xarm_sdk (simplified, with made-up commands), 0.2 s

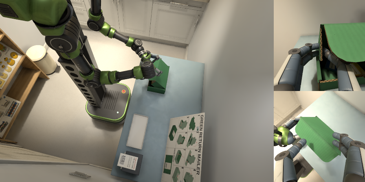R 473 3 1102, 41 42 -81, 75 -66 4, 70, tips 0 -44 145, 12 43 146, -12 43 146. L 497 124 1002, 98 -11 -15, -12 -99 -11, 0, tips 0 9 143, 12 -6 142, -12 -6 145. Base. Camera 476 -634 2105, -8 40 -91, 97 22 1
right.set_servo_cartesian([472.5, 3.0, 1102.5, 177.3, -35.5, 50.5])
right.set_gripper_position(473)
right.move_thumb(0.0, -44.4, 145.5)
right.move_index(11.5, 42.9, 146.5)
right.move_middle(-11.5, 42.9, 146.3)
left.set_servo_cartesian([497.3, 124.1, 1002.3, -145.2, -79.2, -41.4])
left.set_gripper_position(0)
left.move_thumb(0.0, 8.5, 142.5)
left.move_index(11.5, -6.4, 141.8)
left.move_middle(-11.5, -5.5, 144.6)
base.move(0.0, 0.0, 0.0)

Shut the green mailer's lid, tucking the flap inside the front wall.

right.set_servo_cartesian([483.1, 15.4, 1082.3, 177.4, -35.0, 51.2])
right.set_gripper_position(467)
right.move_thumb(0.0, -42.9, 145.5)
right.move_index(11.5, 41.5, 146.5)
right.move_middle(-11.5, 41.5, 146.3)
left.set_servo_cartesian([498.0, 123.7, 1000.4, -144.4, -78.9, -42.4])
left.move_thumb(0.0, -5.5, 135.5)
left.move_index(11.5, 14.1, 129.9)
left.move_middle(-11.5, -0.5, 142.6)
